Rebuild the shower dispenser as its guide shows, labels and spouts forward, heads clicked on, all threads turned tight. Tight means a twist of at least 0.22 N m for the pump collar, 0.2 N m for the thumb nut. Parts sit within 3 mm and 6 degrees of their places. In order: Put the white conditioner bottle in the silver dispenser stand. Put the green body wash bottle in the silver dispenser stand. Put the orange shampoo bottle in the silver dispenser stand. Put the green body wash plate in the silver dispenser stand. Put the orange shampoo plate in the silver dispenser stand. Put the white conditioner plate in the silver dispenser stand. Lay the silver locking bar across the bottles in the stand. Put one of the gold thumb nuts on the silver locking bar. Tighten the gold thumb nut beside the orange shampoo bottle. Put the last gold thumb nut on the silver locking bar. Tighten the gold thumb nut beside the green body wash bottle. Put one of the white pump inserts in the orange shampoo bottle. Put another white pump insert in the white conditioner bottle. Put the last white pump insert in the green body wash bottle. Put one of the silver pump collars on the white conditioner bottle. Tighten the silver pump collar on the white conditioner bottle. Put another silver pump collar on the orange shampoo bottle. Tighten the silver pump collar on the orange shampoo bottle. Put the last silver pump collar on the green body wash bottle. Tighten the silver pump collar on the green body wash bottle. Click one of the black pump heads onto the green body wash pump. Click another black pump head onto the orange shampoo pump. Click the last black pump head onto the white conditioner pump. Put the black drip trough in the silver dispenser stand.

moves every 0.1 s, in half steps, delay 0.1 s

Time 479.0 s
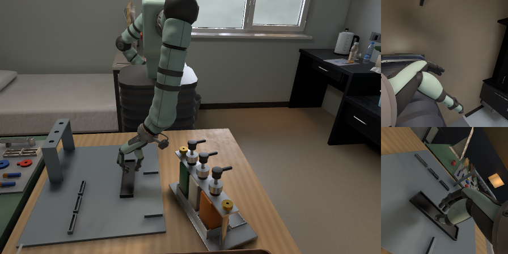C528 R460633420500600501401500486016t513525605i520553605m505554605e496520443 L497665639590510457497404473081t513510603i518411604m503410605e406586651

R501498502
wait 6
R503496501
hold
hold
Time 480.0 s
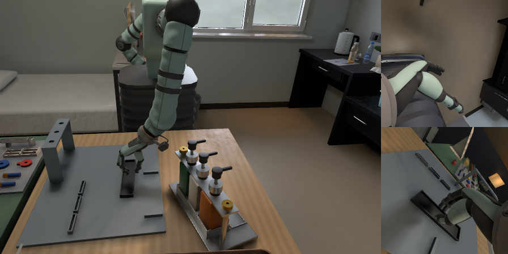C528 R460633419500600501401500486016t513525605i520553605m505554605e496520443 L497665639590510457497404473081t513510603i518411604m503410605e406586651

hold
R502498503
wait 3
R504506502498498501500
R506518506
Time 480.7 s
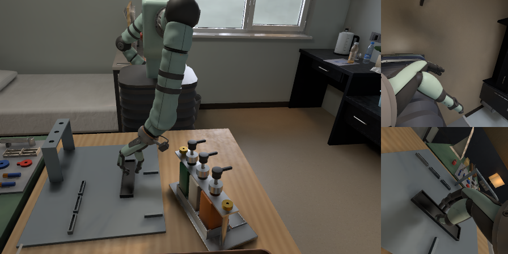C528 R461634420500600500401500485016t513525605i520553605m505554605e496521443 L497665639590510457497404473081t513510603i518411604m503410605e406586651

R506526506
R504530502
R503524501
R501516502
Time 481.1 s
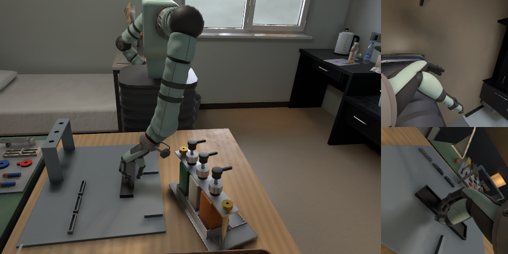C528 R461641420500600500401500485016t513525605i520553605m505554605e499528442 L497665639590510457497404473081t513510603i518411604m503410605e406586651

R502508503
R502500503
R502498503499500498500
hold
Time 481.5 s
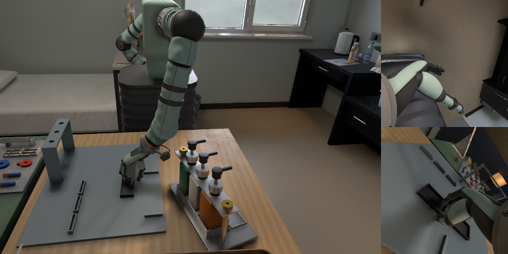C528 R461642420500600500401500485016t513525605i520553605m505553605e500529442 L497665639590510457497404473081t513510603i518411604m503410605e406586651

hold
Rt500503500i500499500m500498500
Rt500505500i500496500m500496500
Rt500505500m500496500
Rt500505500i500496500m500496500
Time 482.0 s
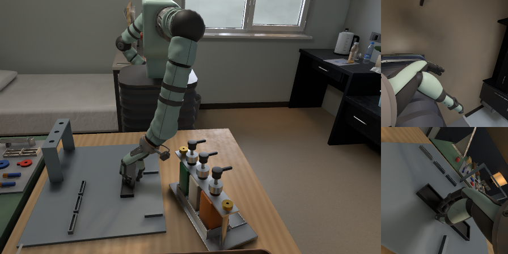C528 R461642420500600500401500485009t513529605i520551605m505550605e500529442 L497665639590510457497404473081t513510603i518411604m503410605e406586651

Rt500505500i500496500m500496500
Rt500500499i500496500m500496500
Rt500500499i500496500m500496500
Ri500495500m500496500
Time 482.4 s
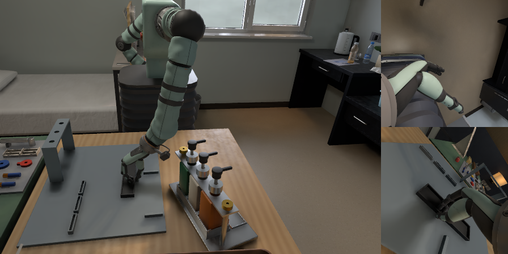C528 R461642420500600499401500485004t513530604i520547605m505546605e500529442 L497665639590510457497404473081t513510603i518411604m503410605e406586651

Ri500495500m500496500
Rt500503500i500499500m500499500
Rt501510497i499497498m500497498
Rt502518494i498495497m499494496
Rt502519492i498493496m499493495
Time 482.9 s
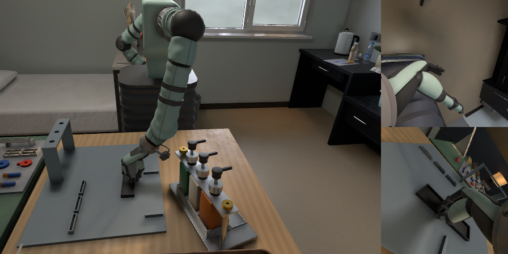C528 R461642420500600500401500485000t513531604i520543604m505543604e500529442 L497665639590510457497404473081t513510603i518411604m503410605e406586651

R501486502t502518493i498492497m499492496
R501472502
R504454502500498500500
R507438500m499491495
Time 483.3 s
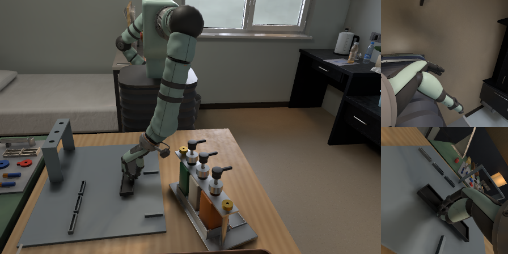C528 R461637420500600500401500485000t513533604i520543605m505543605e497523443 L497665639590510457497404473081t513510603i518411604m503410605e406586651

R512422500500496500500
R513410499500494500500e465416524
R515400498500494500500e465412534
R518396498500494500500e460412542
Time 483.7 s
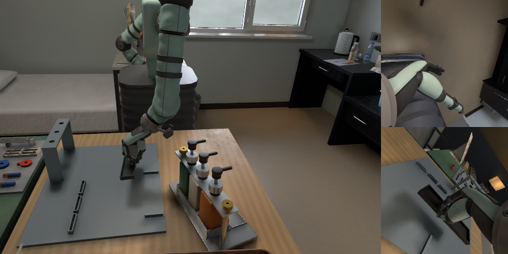C528 R464618419500600499402500481000t513533604i520544605m502542604e490505448 L497665639590510457497404473081t513510603i518411604m503410605e406586651

R520396497501494502500e460418549
R523396495501494502500
R537404491500494500500
R557418486502492499500t501517493i498491496
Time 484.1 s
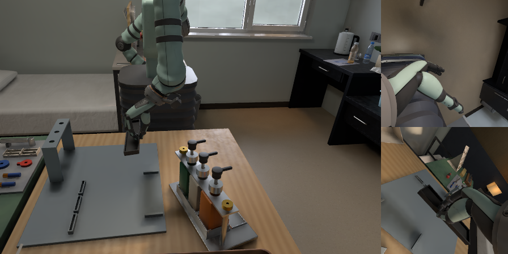C528 R469596417500600499403500476000t513533604i520544605m502542604e482489459 L497665639590510457497404473081t513510603i518411604m503410605e406586651

R579444479502490499500
R594470472500492500500
R600488468500492500500
R603498469500492500500
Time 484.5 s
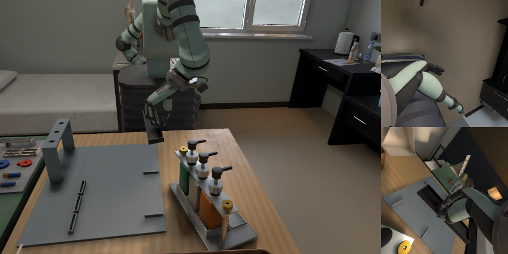C528 R488589412500600500405500470000t513533604i521543605m502542604e485488459 L497665639590510457497404473081t513510603i518411604m503410605e406586651

R601500470500490500500e524536471
R601498473499490498500
R601496473499492498500
R601496473500492500500
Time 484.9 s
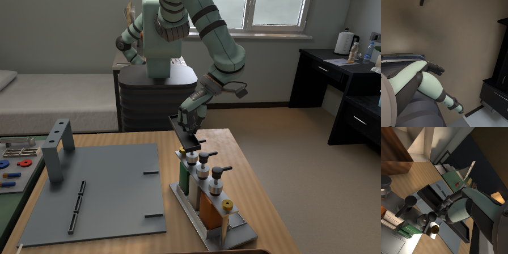C528 R510589405500600500407500464000t513533604i521543605m502542604e492497453 L497665639590510457497404473081t513510603i518411604m503410605e406586651

R601496473497490499500t500517493m502491495
R598500472497490499500
R586516475499492498500
R568538481499494498500i497491496m499493496
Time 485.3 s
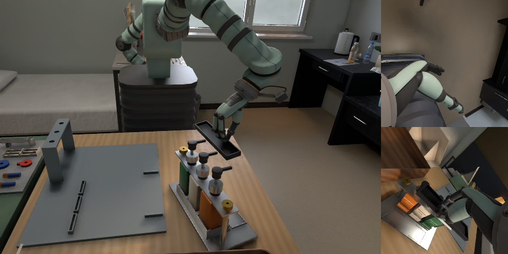C528 R531590398500600500409500458000t512533604i521543605m507543605e499511447 L497665639590510457497404473081t513510603i518411604m503410605e406586651

R539564490
R513584499
R501592502497498499500
R499592503
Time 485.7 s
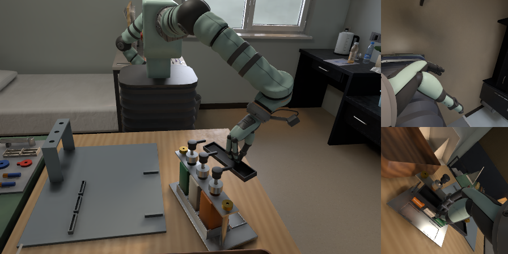C528 R536608397500600500410500457000t512533604i520542605m507544605e504526443 L497665639590510457497404473081t513510603i518411604m503410605e406586651

R499592503t501517493i497492496m498491495
R501590502
R501580502
R501566502
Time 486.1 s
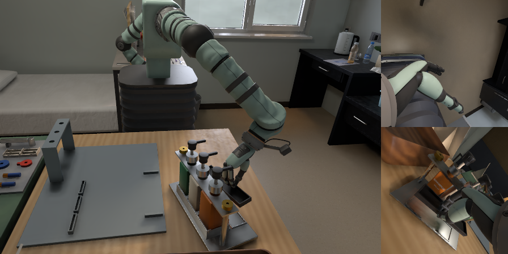C528 R536628397500600500410500456000t512533604i519542604m507544605e508541443 L497665639590510457497404473081t513510603i518411604m503410605e406586651

R502546503
R500528504
R499514503
R501504502t502517493i499493497
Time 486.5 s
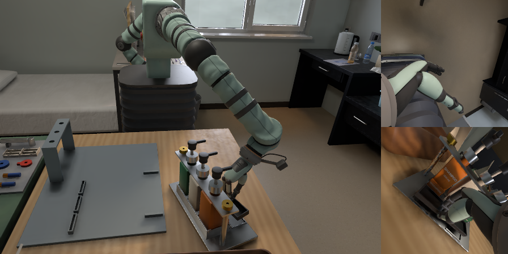C528 R536636397500600499410500456000t512533604i519542604m507544605e509548444 L497665639590510457497404473081t513510603i518411604m503410605e406586651

R501500502
hold
Rt503517493m498490494
hold
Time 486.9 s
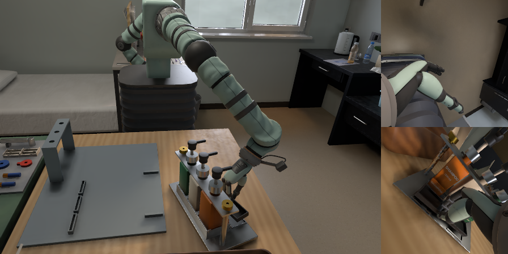C528 R536636397500600499410500456000t512533604i519543605m507544605e509549444 L497665639590510457497404473081t513510603i518411604m503410605e406586651

hold
R501496502499502506500
R501496502497504511500
R504496502497506514500
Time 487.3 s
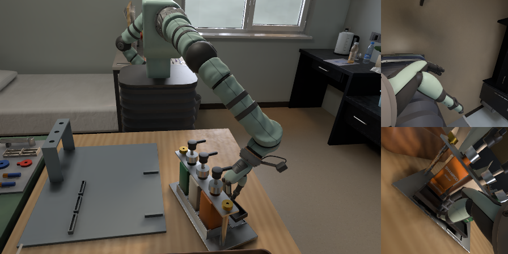C528 R535636397497600499409496458000t513533604i519543605m507543605e511550445 L497665639590510457497404473081t513510603i518411604m503410605e406586651

R505496504496508519500
R505494504494508520500
R506494501496508519500
R504496502497506514500
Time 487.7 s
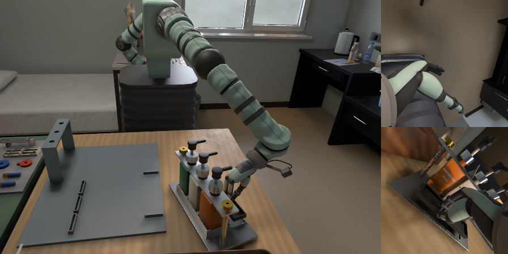C528 R536636397482598496409482464000t513533604i519543605m507543605e519558450 L497665639590510457497404473081t513510603i518411604m503410605e406586651

R502496503498502508500
hold
R499496503499500503500
hold
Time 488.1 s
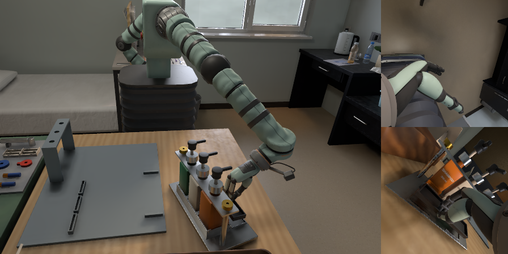C528 R536636397478598496409478465000t513533604i519543605m507543605e522560452 L497665639590510457497404473081t513510603i518411604m503410605e406586651

R501498502498502501500
hold
Ri499494498m497489494
hold
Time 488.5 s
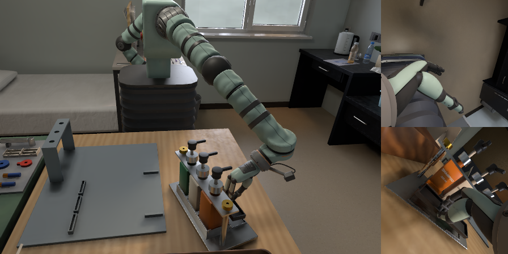C528 R536636397478597496409478466000t513533604i520543605m507543605e522561453 L497665639590510457497404473081t513510603i518411604m503410605e406586651

R499496503
Ri498492496m499491495
hold
hold
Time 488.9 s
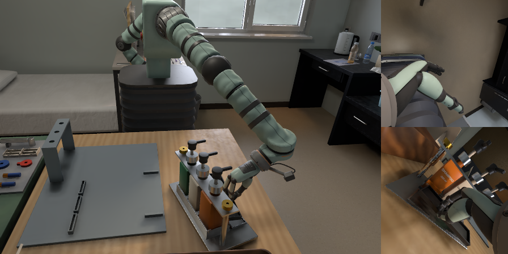C528 R536636397478597496409478466000t513533604i521544605m501542604e522561453 L497665639590510457497404473081t513510603i518411604m503410605e406586651

Rm503493496
R501496502501498502500
R501496502505498504500
R498500501509498506500
